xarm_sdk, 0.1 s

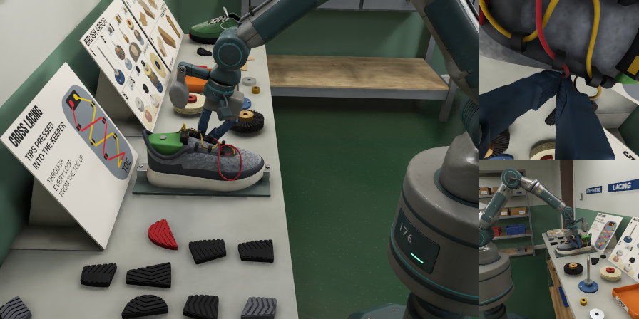R 590 -298 917, 25 -13 -96, 90 -34 28, 0. Base. Camera 849 650 1502, -29 -79 -54, -94 34 2
arm.set_servo_cartesian([590.3, -298.1, 916.7, 163.7, 2.0, 68.9])
arm.set_gripper_position(2)
base.move(0.0, 0.0, 0.0)

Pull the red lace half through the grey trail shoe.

arm.set_servo_cartesian([588.7, -303.2, 918.1, 163.6, 2.1, 68.9])
arm.set_gripper_position(0)
